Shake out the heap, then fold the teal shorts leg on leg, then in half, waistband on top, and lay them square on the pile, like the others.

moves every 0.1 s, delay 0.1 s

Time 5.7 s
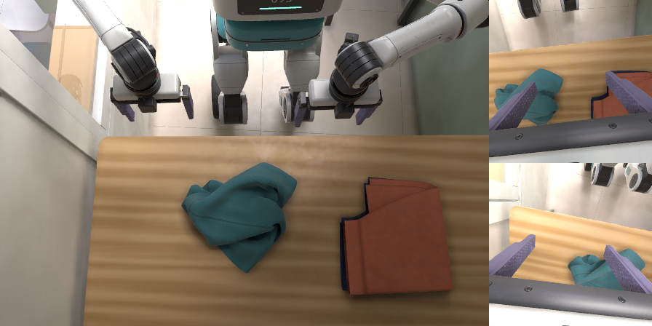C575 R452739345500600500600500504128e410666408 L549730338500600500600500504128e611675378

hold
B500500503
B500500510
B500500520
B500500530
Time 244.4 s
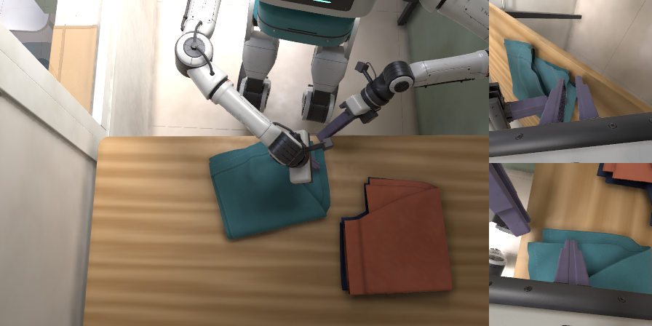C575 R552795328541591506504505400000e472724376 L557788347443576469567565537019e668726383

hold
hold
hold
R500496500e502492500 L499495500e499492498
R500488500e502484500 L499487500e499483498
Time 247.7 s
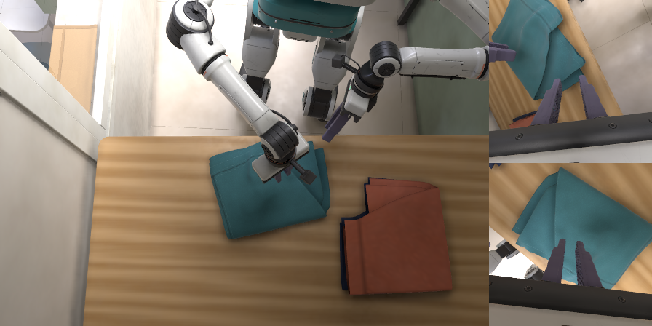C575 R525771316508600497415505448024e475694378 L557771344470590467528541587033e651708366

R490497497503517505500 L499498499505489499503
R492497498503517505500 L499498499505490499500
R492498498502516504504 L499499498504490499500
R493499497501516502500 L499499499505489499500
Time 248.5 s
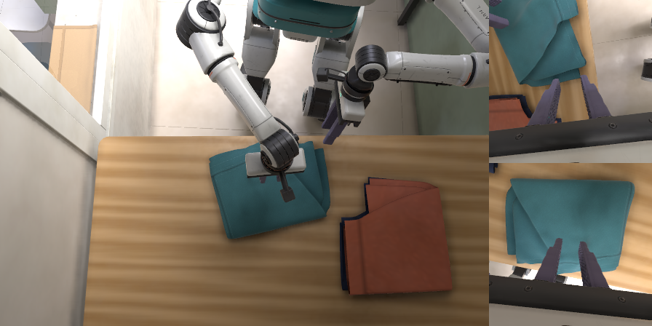C575 R518769314499600500400499495031e479693377 L556770343483595473498527596039e642706360

R494499498500516501504 L498499500505490499500
R494499498500516501500 L498499499505490499500
R495499498500516500503 L498499499505489499504
R495499498500516500500 L498499499505489499500
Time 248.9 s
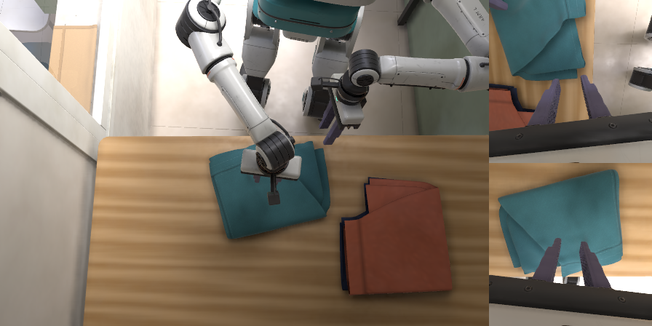C575 R515769313498600501402498520038e479693377 L555770343488597479482519597039e638706358

R494499498500515501500 L497499499505490499505
R495499498500515501500 L497499499505489499500
R496499498500516500504 L497499499505489499500e492494497
R497499498500516500500e503497500 L497499500505489499500
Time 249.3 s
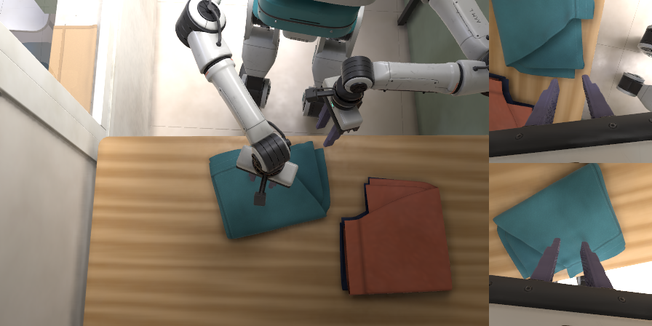C575 R513768312498600501409498542042e479693377 L554769343492599485467512593044e633705356

R497499499500516501500 L497498500505489499500
R497499499500515501500 L497499499505490499500
R497500499500515500505 L497500499504490499504
R498500499500516500500 L496500500505489499500
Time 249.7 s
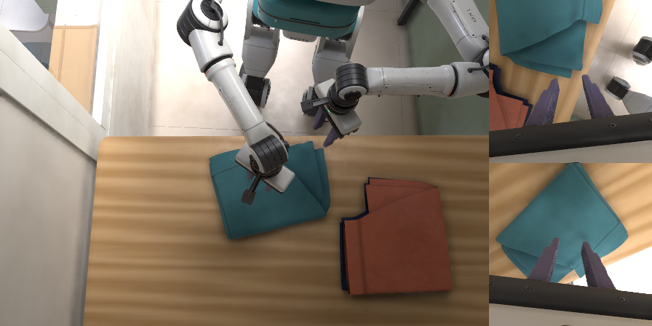C575 R512768311498600502420497560042e480692377 L553769342496599490454506588044e630703355

R498500499500516501500 L496499500505489500500
R499500500501512501500 L497499500504492500500
R500500500501508500500 L499500499502494500500
R500500500500505500500 L499500500501497500500
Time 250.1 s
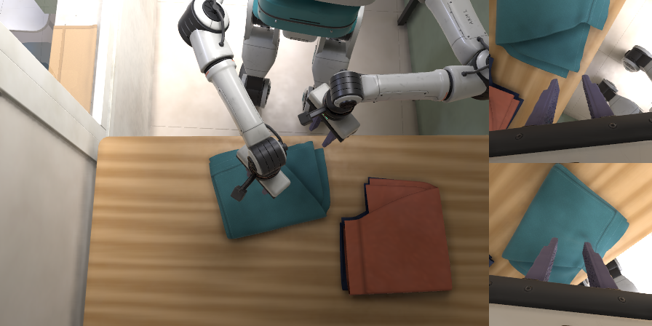C575 R511768311498600503437496577047e481693377 L551768342497600497440501580044e627704354

hold
hold
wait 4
R499500500 L499500500 B500500502
R498500501 B500500503
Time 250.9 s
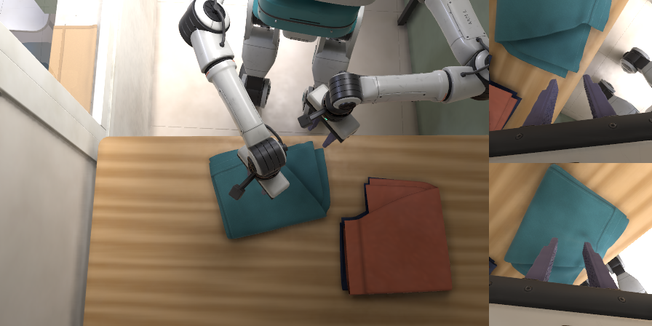C575 R511768311498600503439496579047e481693377 L551768342497600498439500579048e627704354

R498500501 L498500499 B500500505
R497500501500501500500 L497500500500501500500 B500500507
R495500501 L496500500 B500500509
R494500501500501500500 L495500500500501500500 B500500510
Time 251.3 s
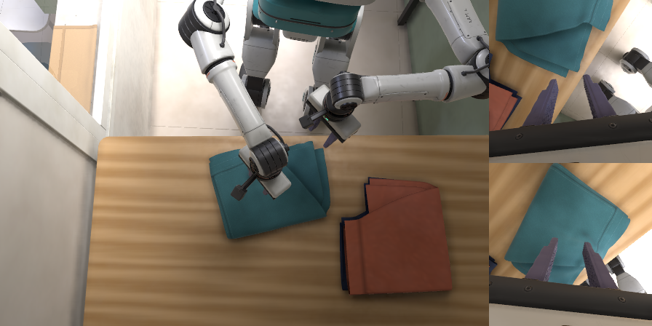C575 R512768311498600503439496579047e481692376 L552768342497600498438500579048e628704355

R492500502500502500500 L494500500500502500500 B500500511
R490500503500502500500 L493500500500502500500 B500500513
R489500503500502500500 L491500500500502500500 B500500514
R488500504500502500500 L490500500500503500500 B500500516
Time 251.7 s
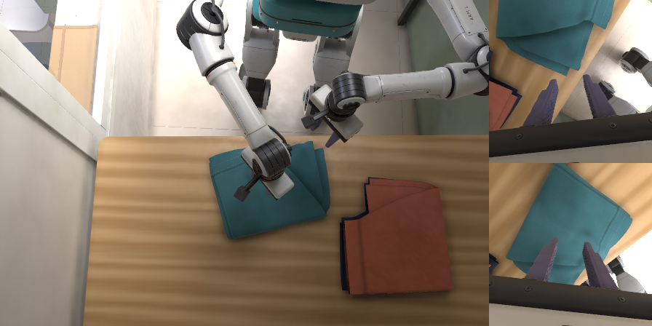C575 R513768310498600503437496578047e480690374 L553768342498600498437500578048e628704358

R486500504500503500500 L489500499500503500500 B500500517
R485500504500503500500 L488500499500503500500 B500500518
R484500504500503500500 L488500500500503500500 B500500519
R482500504500504500500 L487500500500503500500 B500500521
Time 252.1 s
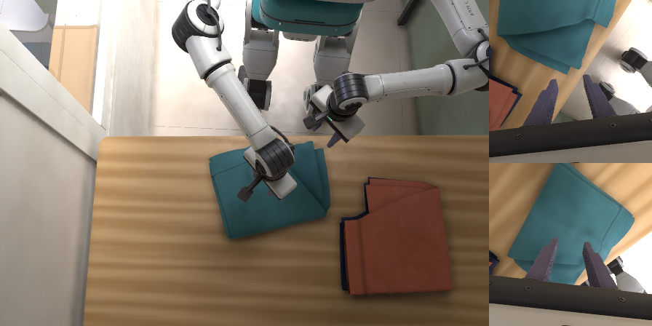C575 R515768310498600502437497577047e478689372 L554768342498600498437500578048e628704360

R481500505500504500500 L486500499500504500500 B500500522
R480500505500504500500 L484500499500504500500 B500500522
R479499505500504500500 L483500500500504500500 B500500522
R478500505501504500500 L483500500500504500500 B500500523
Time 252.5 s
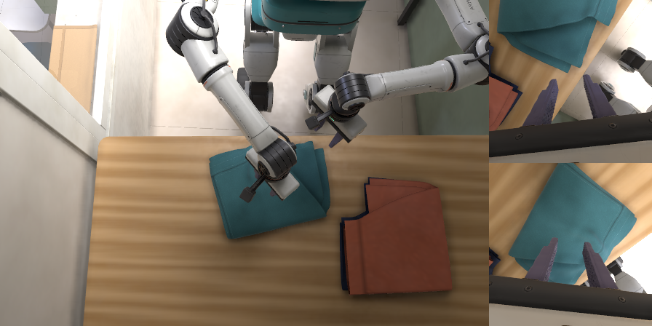C575 R516768310498600502436497577047e475686369 L555768342498600498436500577048e628704364

R478500506501505500500 L483500499499505501500 B500500524
R478500506500505500500 L483500499499505501500 B500500524
R477500506500504500500 L482500499500505500500 B500500524
R476500506500505500500 L482500499500505500500 B500500524
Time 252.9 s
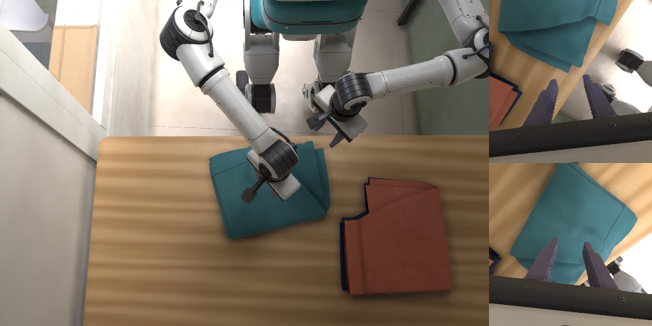C575 R516768310498600502436497577047e472685366 L555768342498600498436500577048e628704368

R476500505500505500500e483493507 L482500499500504500500 B500500524
R477500505500505500500 L482500500500504500500 B500500524
R477500506501504500500 L481500500500505500500 B500500524
R477500506501504500500 L481500499500505500500 B500500524
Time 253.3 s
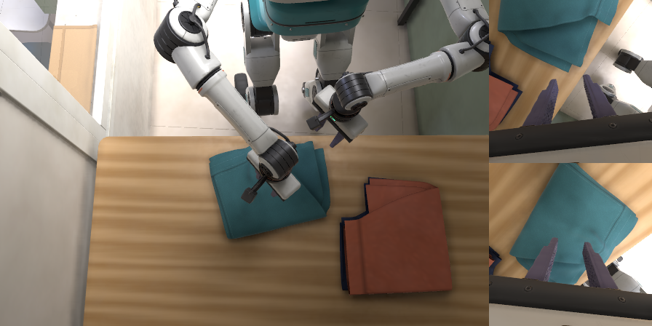C575 R517768310498600502436497577047e470682363 L555768342498600498435500576048e626704372

R477500506500505500500 L482500499500505500500 B500500523
R477500506500505501500 L483500499499505501500 B500500522
R477500506500504501500 L482500499499504501500 B500500521
R478500505500504500500 L483500499500504500500 B500500520
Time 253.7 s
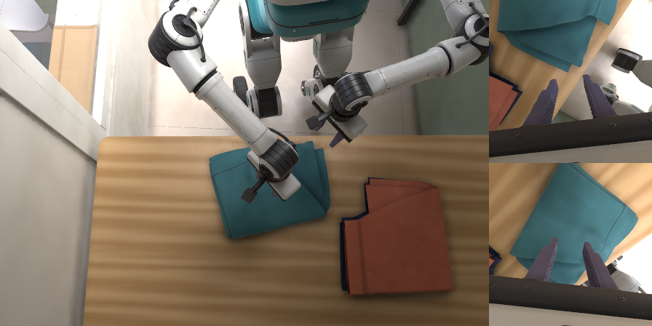C575 R516768310498600502436497577047e469681361 L555768342498600498436500577048e625704375

R479500505500505500500 L484500499500504500500 B500500520
R480500505501504500500 L484500500500504500500 B500500519
R481500505501504500500 L485500500500504500500 B500500517
R481500504500504500500 L486500499500504500500 B500500515
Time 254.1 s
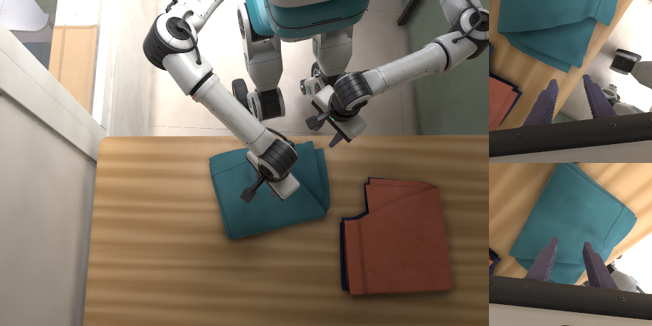C575 R516768310498600502436497577047e466681360 L555768342498600498436500577048e623704379

R482500504500503500500 L487499499500504500500 B500500514
R485500504500503500500 L488499500499503500500 B500500514
R486500504500503501500 L489500500499502500500 B500500512
R487500504500503501500 L490501499500502500500 B500500510
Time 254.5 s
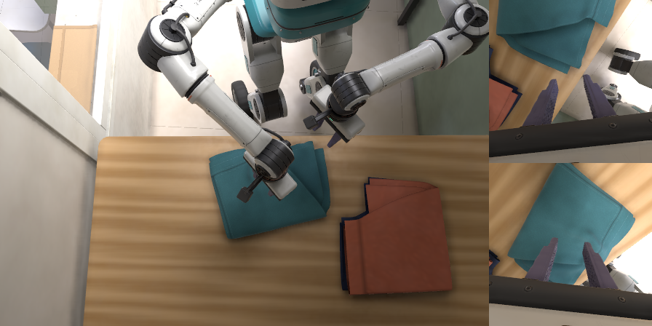C575 R515768310498600502437497578047e463681359 L554768342498600498437501577048e620704382

R488500503500502500500 L491500499500503500500 B500500508
R490500502500502500500 L492500500 B500500507
R492500502 L493500500500502500500 B500500505
R493500502501501500500 L495500500 B500500504
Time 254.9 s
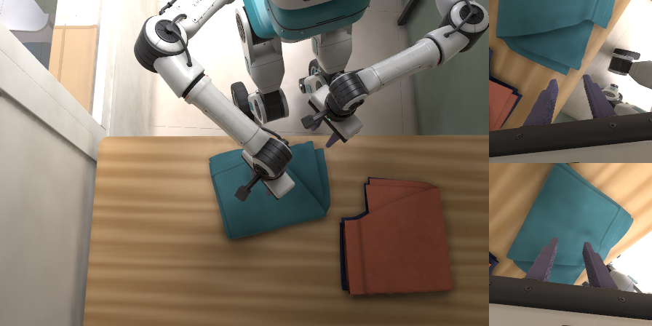C575 R513768311497600502438497578047e462681359 L553768342498600498437501578048e618704383

R494500502501501500500 L496500500
R495500501500501500500 L496500500500501501500
R496500501500501500500 L497500500
L498500500
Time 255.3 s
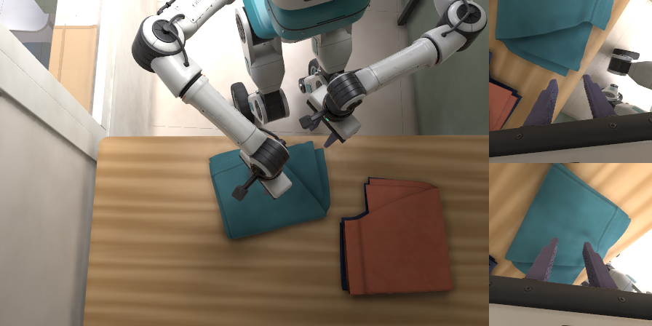C575 R511768311498600503438496579047e460681359 L551768342497600498439500579048e617704383

hold
hold
R500500500 L500500500
B500500504
B500500514
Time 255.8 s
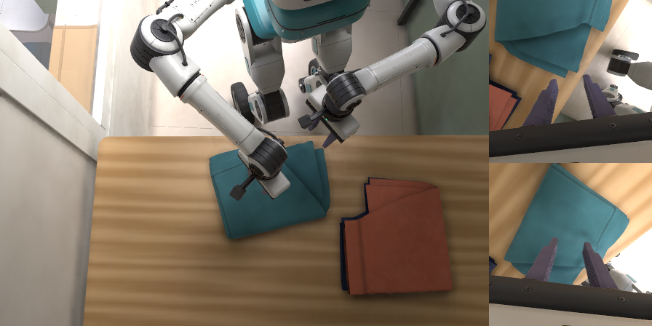C575 R512768311498600503438496579047e460681359 L551768342497600498438500579048e617704383

B500500528
R502500500 L501500500 B500500542
L502500500 B500500554
B500500563
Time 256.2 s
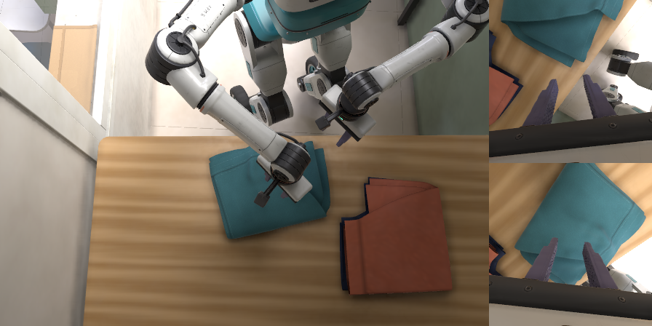C575 R529768308497600503430496571047e472681349 L564768343498600498429500571048e625704392

R501500500 B500500569
B500500572
B500500572
B500500570
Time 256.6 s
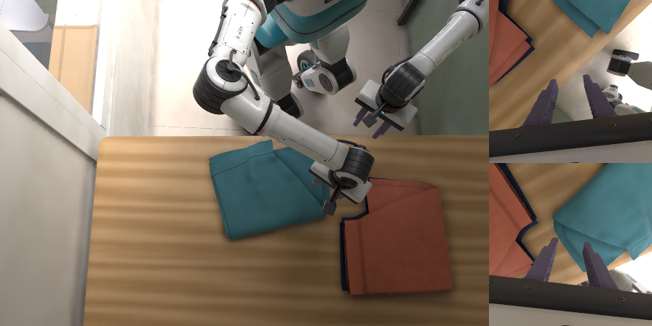C575 R561768307497600502416496554047e497681335 L588768349498600497416500554048e637704409

B500500565
B500500557
B500500546
B500500534
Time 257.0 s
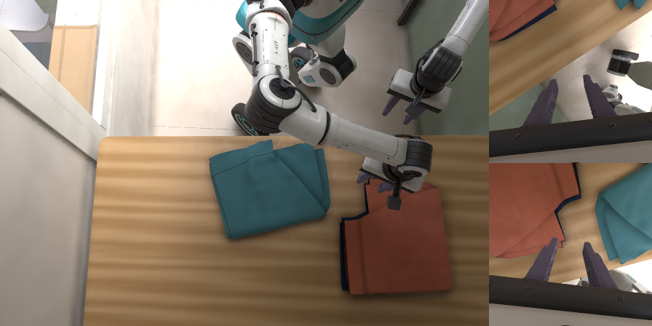C575 R586768311496600501408496539047e518681328 L605768358498600497408500538048e643704425

R499500499 B500500520
L499500499 B502500507
R498500499 B512500501
B527500499
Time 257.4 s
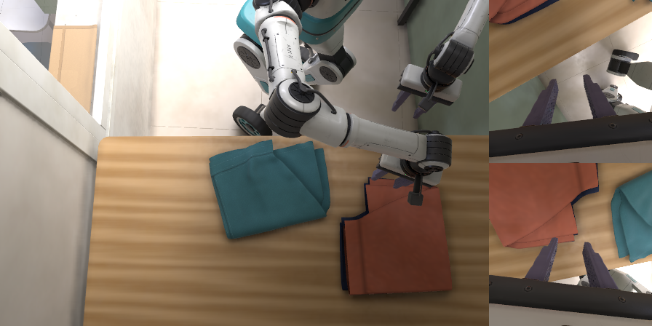C575 R592768311497600501406496535047e524681325 L610768359499600497406500535048e645704427

B541500500
B550500501
B552500501
B547500500
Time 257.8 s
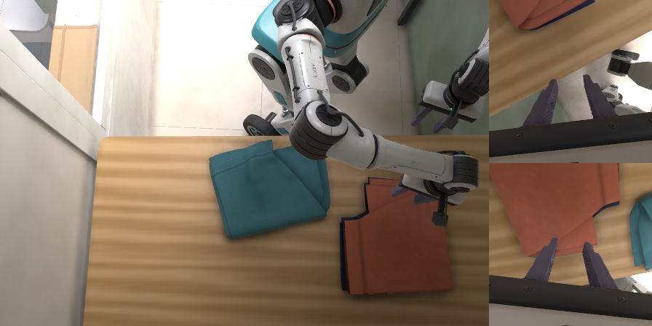C575 R608768298496600501406496535047e539682312 L626768345499600497406500535048e660704415

B535500500
B519500500
B506500498
B501500491
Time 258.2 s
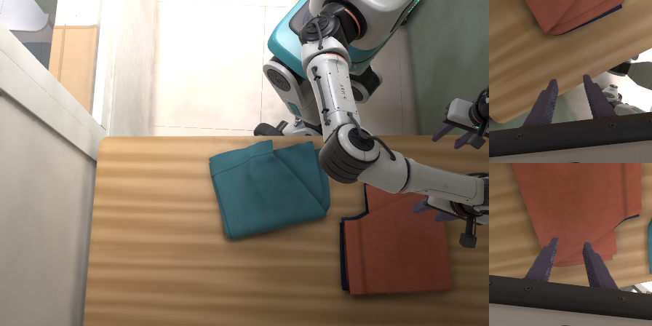C575 R616768291496600501407496535047e547682306 L633768338499600497406500535048e668704408

B503500481
B507500471
R499500499 L500500499 B510500462
L499500500 B513499453
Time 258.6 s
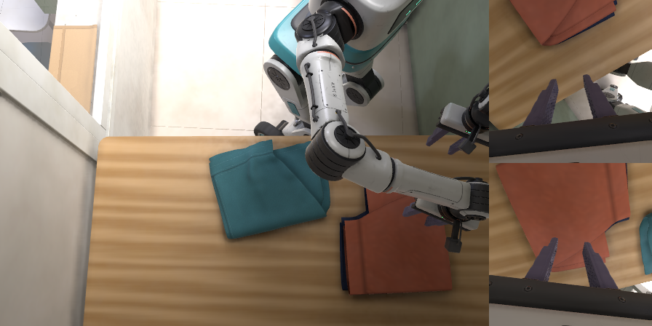C575 R605768287496600502410496543047e538681307 L627768332499600497410500543048e668704398

R499500500 B515499445
B517499438
B518499432
R499500500 L499500500 B519499427
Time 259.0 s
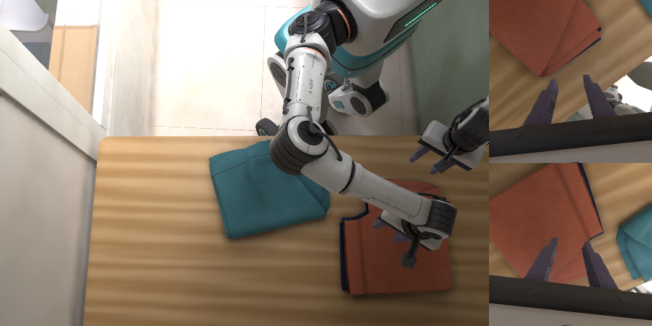C575 R586768279497600502418496557047e525682309 L615768321498600497417500556048e666704383

B520499424
B521499422
B521498420
B521498420
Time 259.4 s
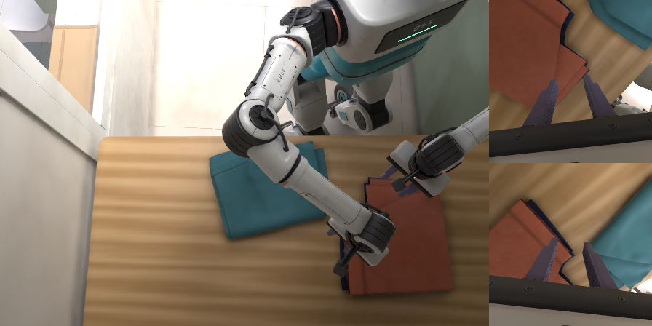C575 R552768274498600503435496576047e499682320 L591768307498600498435500576048e655704350

B521498422
B520499425
B518499428
B517499433
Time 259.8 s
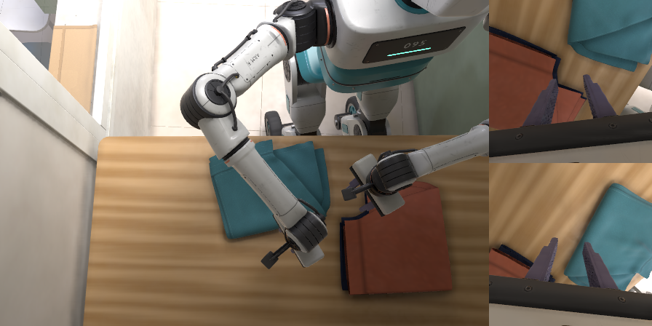C575 R522768277498600503455496589047e481682334 L567768300497600499454500589048e639704327

B516499440
L500500499 B514499447
R501500500 B512500455
B510500463
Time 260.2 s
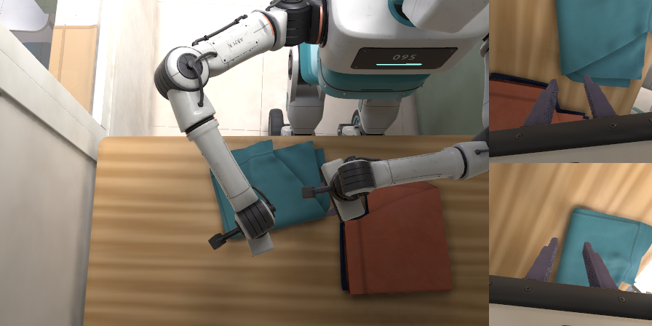C575 R502768283499600503470496595047e470682346 L550768298497600499470500595048e626704313

R501500499 L501500500 B507500473
R501500499 B504500483
L501500500 B502500493
R501499500
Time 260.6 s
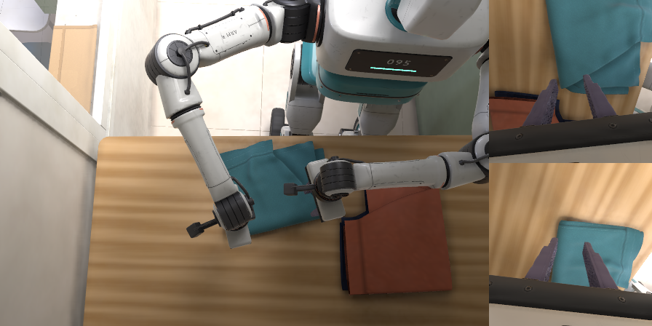C575 R495768286499600504476496597047e468682350 L544768298497600499475500597048e620704309

hold
hold
hold
R501506498501500500500e501507494 L501506498502500500500
R503513496503500501497e502514489 L503513495504500501497
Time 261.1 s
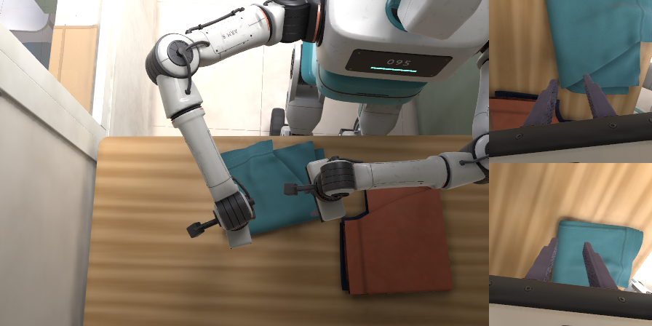C575 R495768285499600504475496597047e468683349 L544769298497600499475500597048e621705309

R504521495505501501500e505520483 L504520492506501501500
R504525494506501501500e507523481 L505524491507501502500
R503525495506500502500e510521480 L504525492507501502500
R503524496506500502500e513514482 L504523494507501502500
